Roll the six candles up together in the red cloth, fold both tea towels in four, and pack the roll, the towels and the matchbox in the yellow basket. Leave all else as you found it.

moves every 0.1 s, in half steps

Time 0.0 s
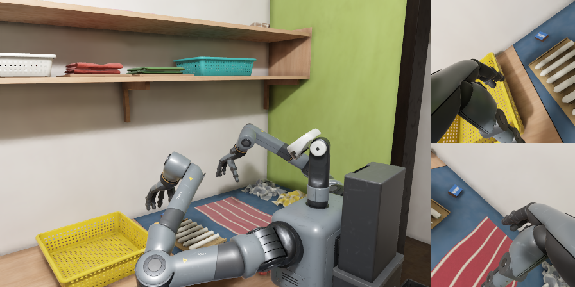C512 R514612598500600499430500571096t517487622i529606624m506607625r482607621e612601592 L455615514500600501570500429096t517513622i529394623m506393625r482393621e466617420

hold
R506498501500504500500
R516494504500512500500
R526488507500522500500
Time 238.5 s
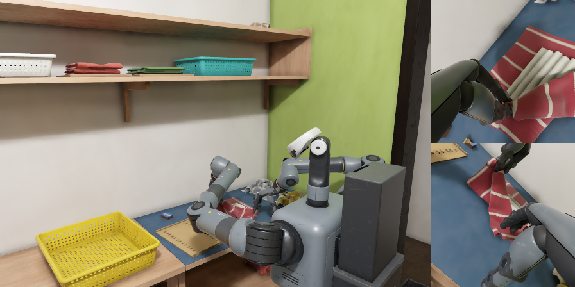C512 R556650587496600504428495569086t517495624i528594625m506600624r483600621e665593568 L504645605508599489532487406000t517463624i524448625m506450626r487452621e490617501

R488500514t500512500i499491499m500488500r501488500
R485500515t500512500i499489500m500488500r501488500
R486500517t500512500i499494500m500488500r501488500
R486500517t499504500i500495500m500495500r500495500
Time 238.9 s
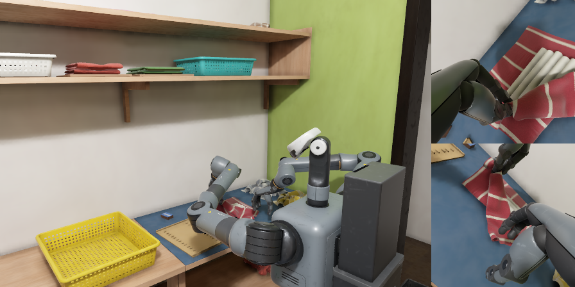C512 R553650591496600504428495569056t517510624i527582625m506584624r484584621e661589569 L504645605508599489532487406000t517463624i524448625m506450626r487452621e490617501

R486500517499502497500t499503500i500497500m500495500r500495500
R487500516t500503500
R487500516m500497500
R486502517t500503500i500497500m500499500
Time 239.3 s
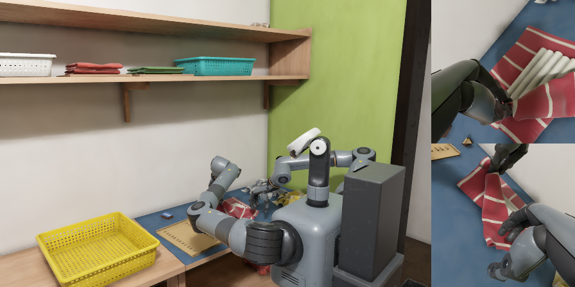C512 R551650594498600503428496570049t517514624i526579625m506579624r485579621e657585570 L504645605508599489532487406000t517463624i524448625m506450626r487452621e490617501

R487504516t500501500i500499500m500499500
R487504516e485494506
R487504516i500501500
R490508515
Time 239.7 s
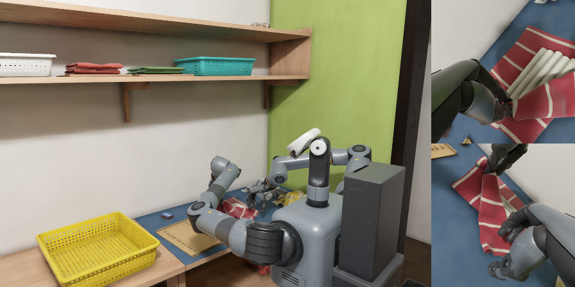C512 R548651598498600503428496570047t517515624i526578625m506579624r485579621e653583572 L504645605508599489532487406000t517463624i524448625m506450626r487452621e490617501

R490510515
R489514512
R489514512500502500500
R492516511
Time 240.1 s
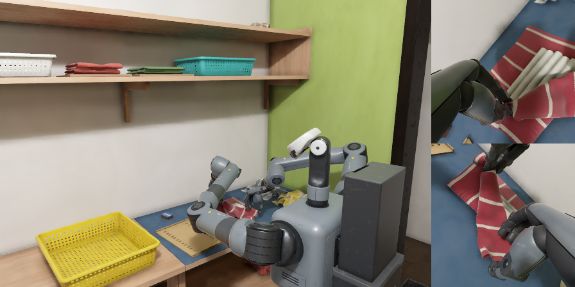C512 R545654601498600503429496570047t517515624i526578625m506579624r485579621e648581573 L504645605508599489532487406000t517463624i524448625m506450626r487452621e490617501

R493518508
R495518504
R498520504
R499518502
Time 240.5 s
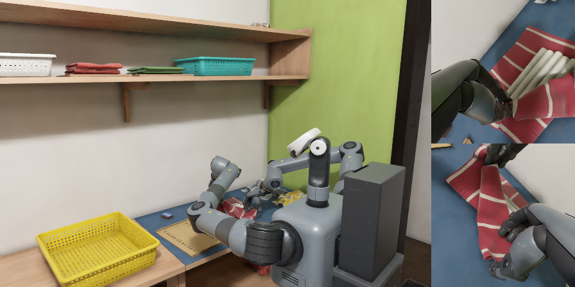C512 R544658602498600503429496570047t517515624i526578625m506579624r485579621e645580574 L504645605508599489532487406000t517463624i524448625m506450626r487452621e490617501

R500512500
R500506500
hold
hold
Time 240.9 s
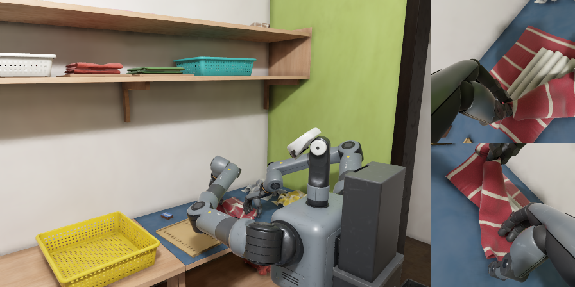C512 R544660603498600503429496570047t517515624i526578625m506579624r485579621e645579574 L504645605508599489532487406000t517463624i524448625m506450626r487452621e490617501

hold
R500502500
R500504500
R501506498
R501506498
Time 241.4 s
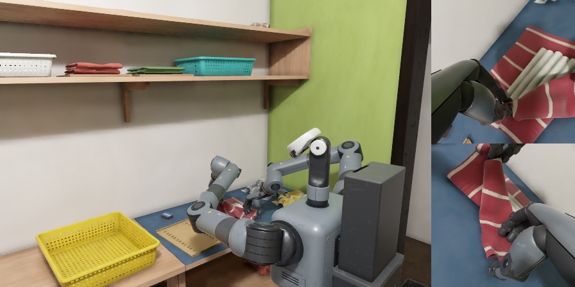C512 R544661602498600503429496570047t517515624i526578625m506579624r485579621e644579574 L504645605508599489532487406000t517463624i524448625m506450626r487452621e490617501

R500506500
R500506500498500499500
R500506500
R500506500
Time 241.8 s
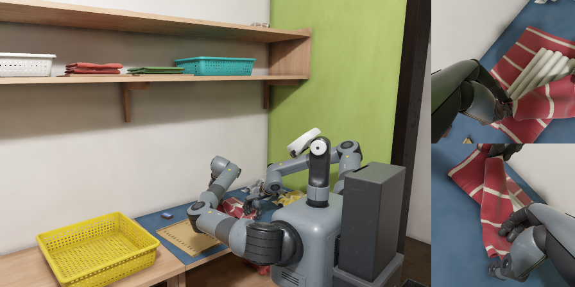C512 R544662602498600502429497570047t517515624i526578625m506579624r485579621e644579574 L504645605508599489532487406000t517463624i524448625m506450626r487452621e490617501

R500500500
hold
hold
hold
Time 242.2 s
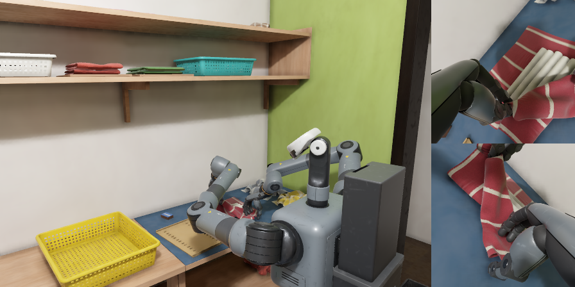C512 R544662602498600502429497570047t517515624i526578625m506579624r485579621e643579574 L504645605508599489532487406000t517463624i524448625m506450626r487452621e490617501

hold
hold
R500500500498500499500
R500502500496498498500
hold
